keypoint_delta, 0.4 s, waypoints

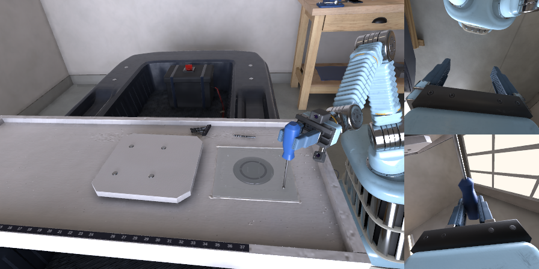R 173 358 458, -80 -17 -57, 58 -1 -81, 29. L 798 337 517, 0 100 0, 99 0 -13, 94. Camera 1298, -4 59 81, 100 7 0

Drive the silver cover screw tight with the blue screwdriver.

R471501529569501415546503471 L500500500499500500499500500
